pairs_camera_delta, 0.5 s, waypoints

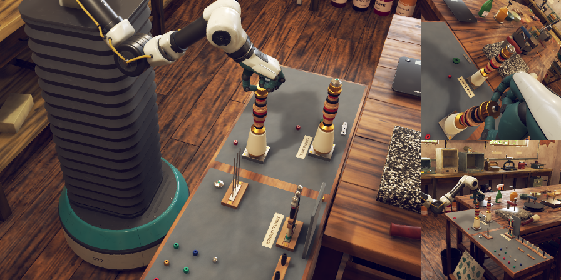R 132 -124 1337, -1 74 68, 100 -2 4, 13, tips 14 27 107, 18 66 108, 7 43 65, -10 41 58, -21 40 53. Base. Camera 1895, 1 -74 -67

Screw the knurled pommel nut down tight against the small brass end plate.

position x=+1 y=+1 z=+0 rotation rx=+0.1 ry=+2.4 rz=+2.2 grip=-13 thumb thumb_x=+4 thumb_y=+8 thumb_z=-3 index index_x=+1 index_y=-9 index_z=-4 middle middle_x=+0 middle_y=+1 middle_z=-1 ring ring_x=+0 ring_y=+1 ring_z=-2 little little_x=+0 little_y=+1 little_z=-1 | base forward=+0 left=+0 turn_left=+0.0
